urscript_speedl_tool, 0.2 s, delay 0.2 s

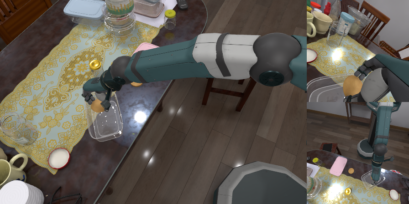R -220 710 418, -8 99 -14, -86 0 50, 50, tips 15 11 124, 21 77 125, 5 77 125. Camera 840, -4 86 51, 100 4 0

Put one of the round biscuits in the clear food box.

speedl(in_tool([-0.013, -0.003, 0.067, 0.00, 0.00, 0.00]), a=5)
rq_move(160)
set_thumb([0.000, 0.000, 0.000])
set_index([0.000, 0.000, 0.000])
set_middle([0.000, 0.000, 0.000])
